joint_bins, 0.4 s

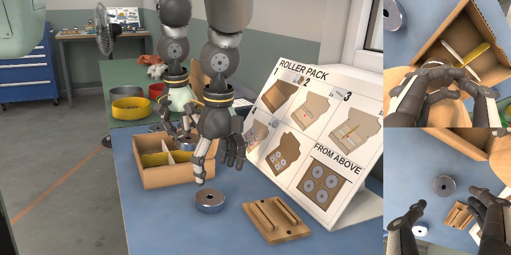R joints 88 43 -110 113 -72 -9 129, 446 -211 894, -1 -1 -100, 87 49 -1, 84, tips 0 -52 145, 23 50 147, 0 50 147, -23 50 147. L joints 90 0 -111 101 -73 -7 140, 419 -35 896, 8 6 -100, -65 76 -1, 61, tips 0 21 143, 23 17 118, 0 -58 147, -23 17 118. Torso joints 804. Base. Camera 224 -747 1234, 27 88 -39, 95 -30 -1

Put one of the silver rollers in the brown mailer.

128 128 128 128 128 128 128 172 128 128 128 128 128 128 128 128 128 128 128 128 125 127 126 122 130 126 126 93 128 128 128 128 128 128 128 128 128 128 128 128 128 128 128 128
